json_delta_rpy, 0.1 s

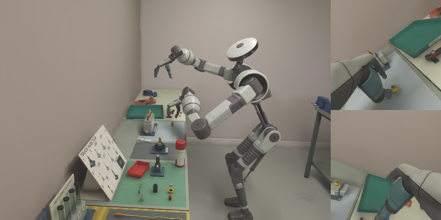R 744 -251 407, 0 0 -100, 97 -23 0, 119, tips 21 -14 152, 30 130 154, 6 130 155. L 644 -62 95, 5 0 -100, -100 2 -5, 23, tips 22 -28 153, 22 -88 155, 9 -54 93. Base. Camera 589 2071 834, 5 -95 -31, -100 -6 2

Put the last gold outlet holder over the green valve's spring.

{"left": {"position": {"x": -0.2, "y": 0.2, "z": -0.5}}}
